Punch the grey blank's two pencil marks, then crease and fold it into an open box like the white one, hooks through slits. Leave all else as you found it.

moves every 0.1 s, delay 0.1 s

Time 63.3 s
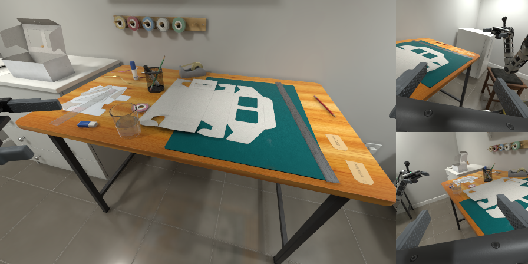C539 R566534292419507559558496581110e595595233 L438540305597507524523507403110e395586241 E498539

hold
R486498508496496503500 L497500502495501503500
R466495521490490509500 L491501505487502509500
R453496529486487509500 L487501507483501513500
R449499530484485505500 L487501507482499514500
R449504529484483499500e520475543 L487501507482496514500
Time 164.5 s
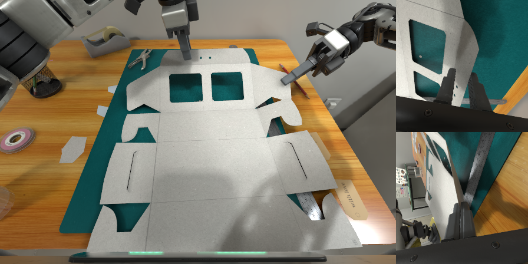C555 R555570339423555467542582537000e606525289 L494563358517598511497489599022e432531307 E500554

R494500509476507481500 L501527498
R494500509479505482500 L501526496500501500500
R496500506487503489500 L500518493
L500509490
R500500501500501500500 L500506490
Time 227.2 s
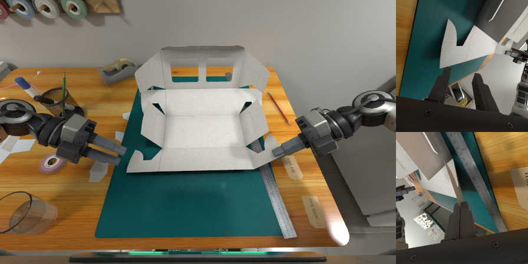C555 R550598302423561479564573476000e626537257 L448595299585551485553420528036e373544245 E500554

hold
R500500500
R500500500
L501502500
L505513499
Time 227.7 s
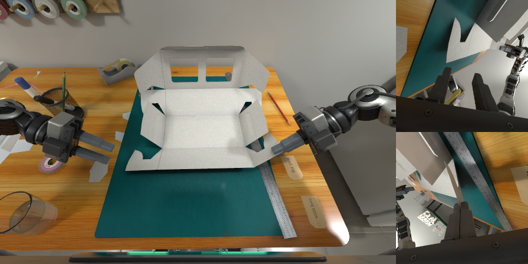C555 R550597303423560477564572473000e625537258 L445594300587547483550419532036e373544245 E500554

L510525498
L513526498
L513521498500499500500
L513512499
L513504500
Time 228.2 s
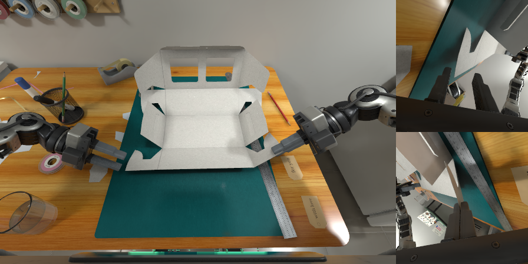C555 R550597303423560477564572473000e625537257 L451605299587547484549419532036e376551247 E500554

L513500500
L512499501500500500497
L509494503500501502500
L504489504500502504490
L501488504500502504500
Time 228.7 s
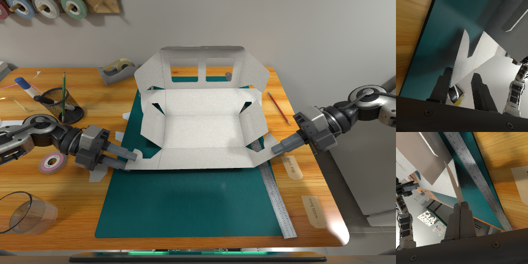C555 R550597303423560477564572473000e625537257 L457604300586549483551420532023e377553249 E500554

L501490504500501504489
L502491504500501504500
L503491504500502504488
L504491503500502504500
L502495502500502505500
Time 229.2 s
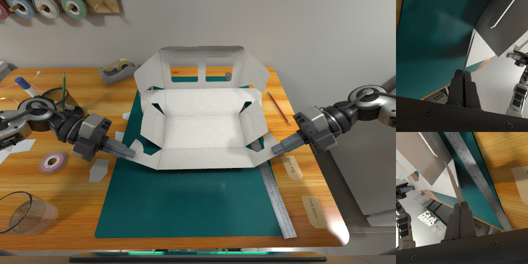C555 R550597303423560477564572473000e625537258 L458598302581555481558424530000e377551252 E500554

L502496502500501503500
hold
L500500500
hold
hold
R500504496507500500500 L500503496507500501500
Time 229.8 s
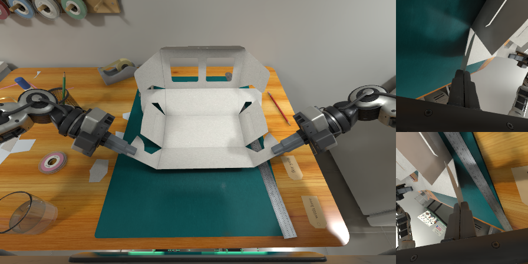C555 R550597303423560477564572473000e625537257 L459597302579558480561427530000e377551253 E500554

R500507493514500500500 L501506493514501501500
R500509491516500500500 L501508492517501501500
R500510492516500501500 L500509492517500500500
R500511493516500502500 L500510493516500499500
R500510494515500500500 L501509495515500501500
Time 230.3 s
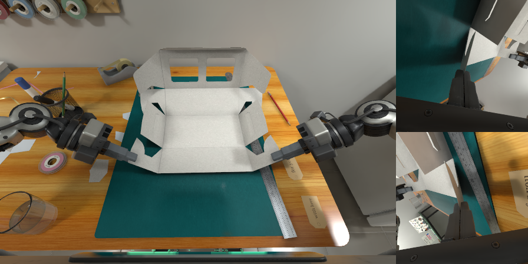C555 R550602299422562493563578493000e628535248 L459601299578562495562422509000e374546245 E500554

R496503501509500491500 L504502501509501510500
R491495508503499481500 L507494508503501519500
R487492514500500477500 L509491513500500523500
R487493515500500476500 L510492515499500523500e516517538
R487494514500500477500 L511493515499500523500
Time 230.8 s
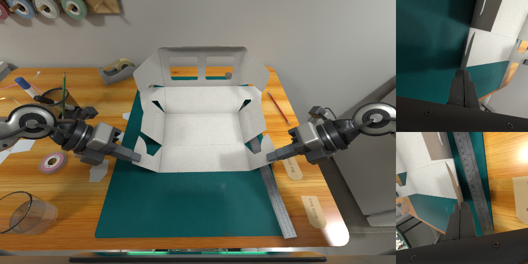C555 R546601302442581501581558502000e627535255 L462600302558582502582442501000e377549255 E500554

R487495514500500478500e484499544 L511494514500500522524
R492497509500500486500 L510495509500500513500
L510496504500499505500
L517495501503498505500
L525494501506498509500
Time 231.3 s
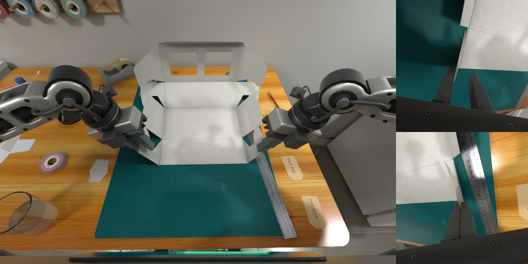C555 R542599307465594502594535502000e622534267 L467597306534594502594466502024e388555272 E500554

R500501501 L527498501507498512500
L526502500507498512500
L524507500507499512500
L522511501507499512500
L520515501506499512500
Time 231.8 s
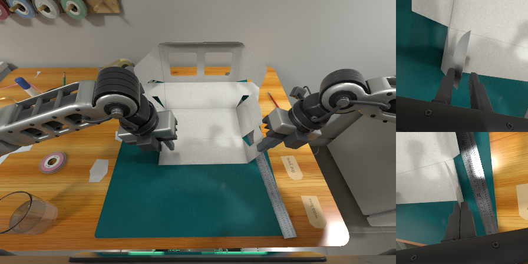C555 R542599307464593502593536502000e622534267 L481598306512598516599487502024e407561288 E500554

L518517501505500512500e534500520
L515520500503500512500e531494519
L512520500501500511500e528493516
L507513500500500506500e517496509
L501503500e504497503
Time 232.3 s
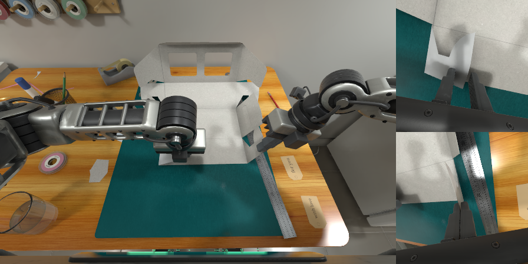C555 R542599307464593502593536502000e622534267 L490608307491597522600509502024e423560296 E500554

L493496500e493491502
L488490500
L485485500500500495500
L484483500500500490500
L481484500501500488500
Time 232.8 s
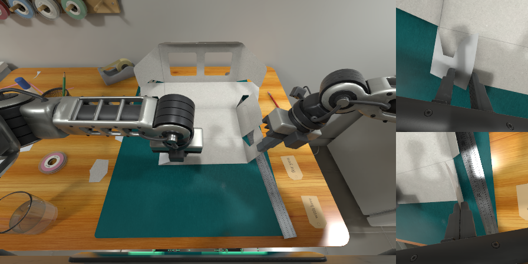C555 R542599307464593502593536502000e622534267 L485603307496597522600504502024e413555294 E500554

L479486499502500488500
L478489499502500488500
L477492499503500488500
L475496500504499489500
L475500500504499489500
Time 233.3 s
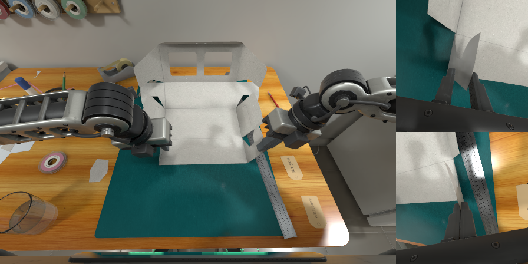C555 R542599307464593502593536502000e622534267 L473597306518595527598481502024e390550278 E500554

L478503500504499488500
L483503500504499489476
L492502500502500493500
L501500500
hold
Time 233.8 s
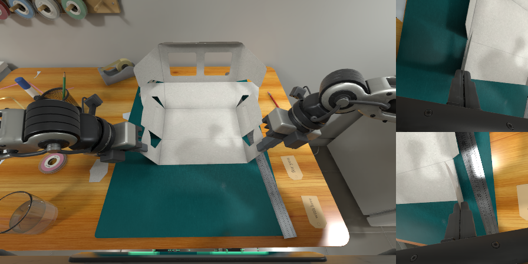C555 R542599307464593502593536502000e622534267 L464597306534588532593464501000e379546262 E500554

hold
hold
L500500500500500500500
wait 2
R496499500500500499524
R491497500500501497500
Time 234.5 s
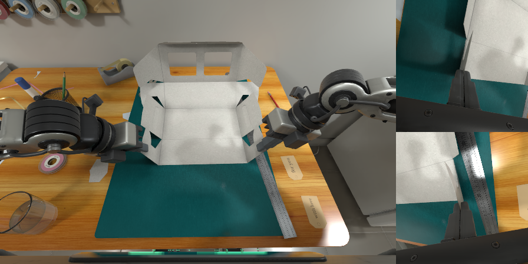C555 R542599307464593502593536502000e621534268 L465597306533589532593464501000e379546263 E500554

R482492500502501493500
R475490501505501490500
R473495501507502489500
R475502501507502489500
R477507501506501489500
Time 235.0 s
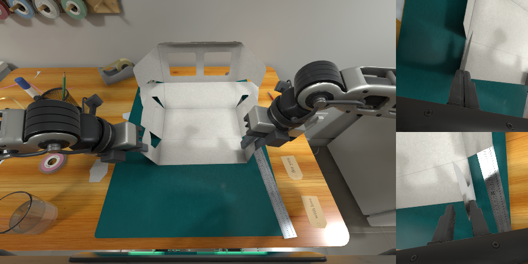C555 R531596307479597510598521502024e610535284 L465597306533589532593465501000e379546263 E500554

R478511501506500489500
R480514500506500489500
R482517499505500489500
R485520499503500488500
R489521500501500489500
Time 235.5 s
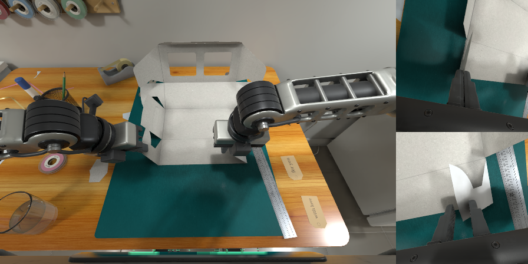C555 R520603307500598520600499502024e589540299 L465597306533589532594465501000e379546263 E500554

R494513500500500494500
L501500500
R506495500e505493499
R512490500500500501500
R515485500500500505500
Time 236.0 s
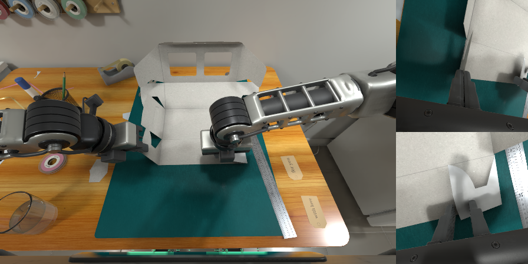C555 R520607307508598520600491502024e587540300 L465597306533589532593464501000e379546263 E500554

R516483500500500510500
R519484501500500512500
R521486501501500512500
R523489501503501512500
R524492501504501512500
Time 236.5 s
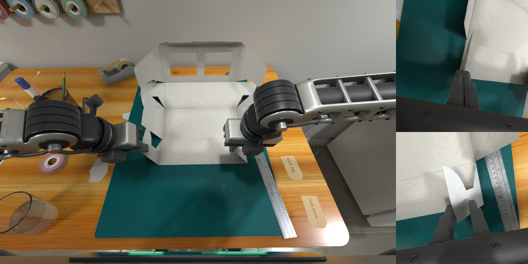C555 R530598307490597522599510502024e609536285 L465597306533589532593464501000e379546263 E500554

R525496500504501511500
R524499500503501511500
R521502501503501512500
R517504500503501511476
R509502500502500507500
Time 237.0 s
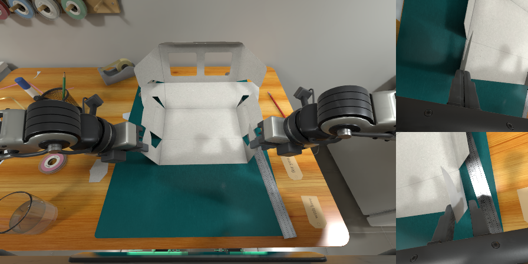C555 R542597308469591529595532501022e624534261 L465597306533589532593464501000e379546263 E500554

R500500500
R498499501
hold
hold
hold
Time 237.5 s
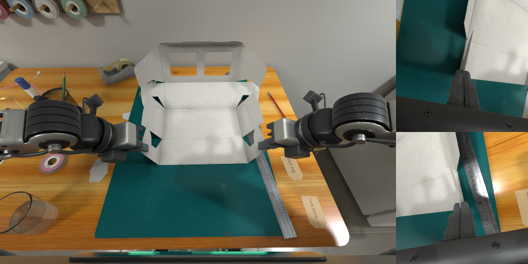C555 R543597308465589529593536502000e625534260 L465597306533589532593464501000e379546263 E500554

R501490505489501499500 L499490505489499500500
R501480510478501499500 L499479510478499500500
R501475513472501501500 L498474513472499498500
R503475513469502504500 L497475513469498495500
R505477514469505507500 L495477514469496492500
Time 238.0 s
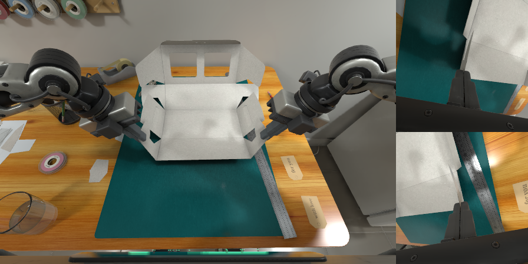C555 R543588312463593494592536487000e620531271 L464587311537593497592464517000e384543273 E500554

R506482514470508511500 L493481514470493488500
R508486513470511512500 L491486512470490486500
R508490512470513512500 L491490511471488487500
R508494512471515511500 L491494511472486488500
R509499509473517510500 L492499509472483489500
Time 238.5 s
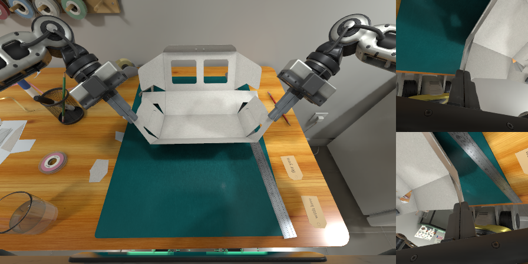C555 R548580319439566457577537448000e614535279 L460580318562568460575462554000e388546278 E500554

R509504506473519508500 L492503505473481490500
R508506504473520506500 L492505503474480492500
R506506503474521504500 L493506502473479494500
R506506501474522502500 L494505501473478496500
R505507500473522500500 L495506500473479499500
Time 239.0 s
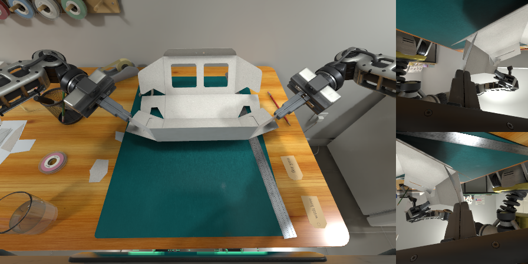C555 R552582321415534459546509412000e614542277 L455582320586536463543491590000e386551272 E500554

R504510500473520498500 L496510499472480501500
R503513500472519496500 L498513499472481503500
R502513499472518494500 L499513499472481505500
R500512498472518492500 L499512498472482507500
R499512497473518489500 L500512497473482510500
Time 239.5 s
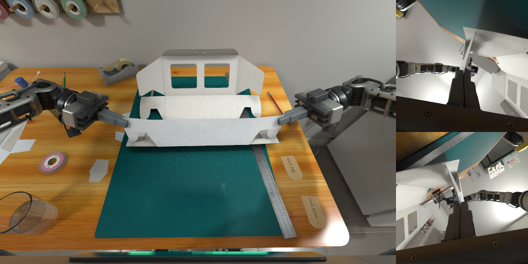C555 R554589321405524478511458410000e618544270 L453588319595525481507542591000e382552264 E500554

R499511496474518487500 L502511496474482512500
R498511496475518485500 L503510496474482514500
R496511497476517483500 L504510497475483516500
R495511499476515482500 L505511498475485517500
R494511500474512482500e499487507 L505512500474488517500
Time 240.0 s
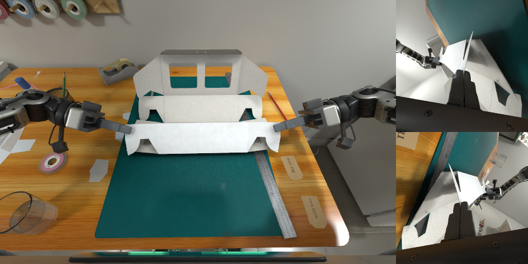C555 R553595320410544493468425443000e623537263 L454594318590544496465575556000e377545259 E500554

R494513502473510482500e493488519 L506513503472491517500
R495512503477507486500 L505512504476494514500
R498507503488503493500 L503506502488497507500
hold
hold
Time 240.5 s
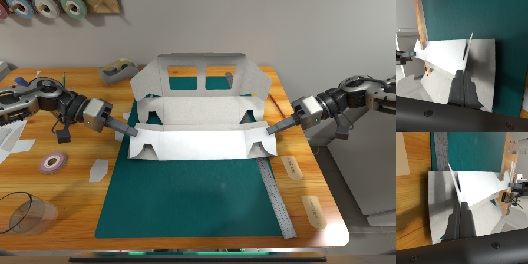C555 R551599321420558486447420472000e620534270 L456599319580558489446580526000e379544265 E500554

hold
R501493497513499505500 L499492497512502495500
R503485494526497509500 L497484494525504491500
R503480493531496510500 L497480492531505491500
R503480494532494510500 L497481493533506492500
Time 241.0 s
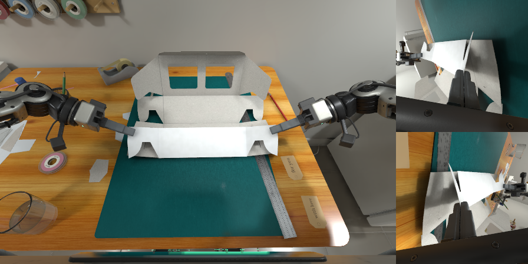C555 R552594319414551499457427446000e625534260 L455593317585552501455572553000e375541256 E500554

R503481494533493509500 L497481494533507493500
R502482492533493507500 L498482493533508494500
R502485492533493505500 L498486492533508495500
R501489491533493504500 L499489491533507497500
R501492491534494503500 L499491491534506498500
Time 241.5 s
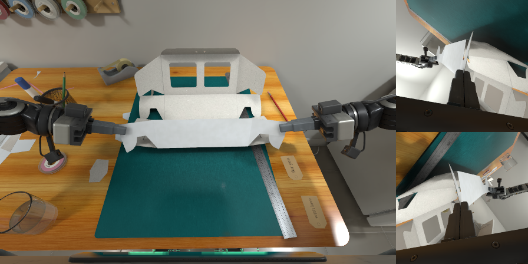C555 R553585314408536513475470408000e629533248 L454585312591538516472530591000e372536245 E500554

R501495491534493502500 L500494491534507499500
R501501493534492501500 L499501493534508500500
R501508494533490500500 L499508495533510501500
R501512496532488498500 L500512496532511503500
R501513498531487496500 L500513497530513505500
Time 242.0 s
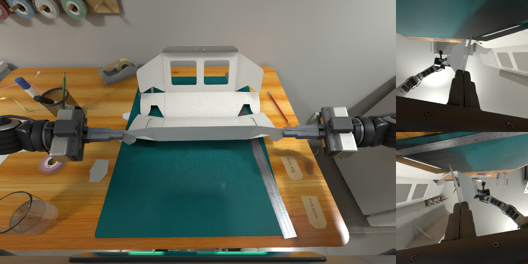C555 R554587311405525516491530405000e629534245 L453586309594527521488469594000e371536242 E500554

R499513502526482492500 L501513501525519509500
R498513506520476487500e493507527 L502513506519524513500
R495515508515474483500e490504534 L504515508515526517500
R494516507513476482500 L505515507512524518500
R496511505508485488500 L504510505507515512500
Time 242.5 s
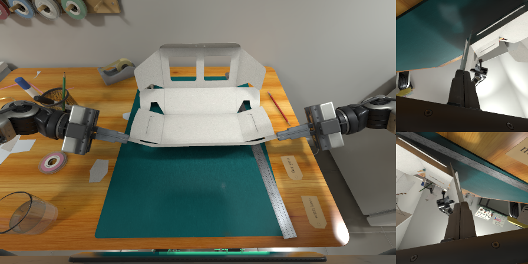C555 R553595313411545489538558428000e625537259 L454594311589546494536442573000e375545253 E500554

hold
hold
hold
R500500500500500500526 L500500501500500500526
hold
